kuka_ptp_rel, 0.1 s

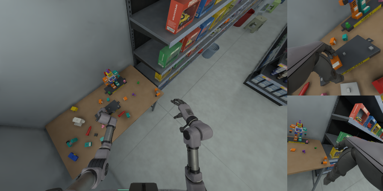R joints -21 4 136 20 -58 0, 406 -211 330, 31 29 -90, 93 8 35, 96, tips 15 -12 123, 26 105 124, 5 106 125, -16 106 122, -40 102 103. L joints 0 3 66 -32 -43 63, 443 359 56, 0 -1 -100, -73 -69 1, 66, tips 15 -5 124, 24 -88 125, 5 -85 122, -11 -40 66, -27 -38 59. Torso joints 670. Base. Head 0 66. Camera 221 1 980, 41 0 -91, 0 -100 0

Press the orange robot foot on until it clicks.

R: PTP_REL {A1 0.20, A2 -0.28, A3 -0.09, A4 -0.05, A5 -0.12, A6 -0.19}
L: PTP_REL {A1 -0.41, A2 -0.02, A3 1.24, A4 -1.42, A5 0.15, A6 0.65}
L: GRIP(70.2)
SET_base({forward -0.3, left -0.1, turn_left 0.02})
